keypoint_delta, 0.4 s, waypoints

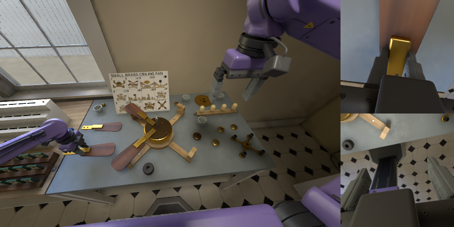R 175 215 259, 0 100 0, 100 0 9, 94. L -480 601 268, 0 100 0, 8 0 -100, 30. Base. Camera 675, 0 75 67, 100 0 0

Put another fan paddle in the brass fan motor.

R501500500 L574420511495499509508500488
